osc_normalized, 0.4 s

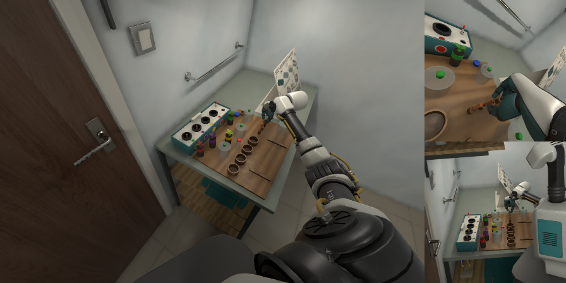R 527 -597 84, 8 -3 -100, 96 -26 9, 8, tips 15 30 125, 16 63 125, 6 43 75, -10 40 66, -22 39 60. Base. Head -28 45. Camera 88 -44 623, 59 -33 -74, -47 -88 2

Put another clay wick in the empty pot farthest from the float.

[0.008, -0.008, -0.008, 0.000, 0.000, 0.000, 1.00, -0.001, 0.048, 0.005, 0.004, -0.049, 0.004, 0.000, 0.000, 0.000, 0.000, 0.000, 0.000, 0.000, 0.000, 0.000, 0.000, 0.000, 0.000, 0.000, 0.000]
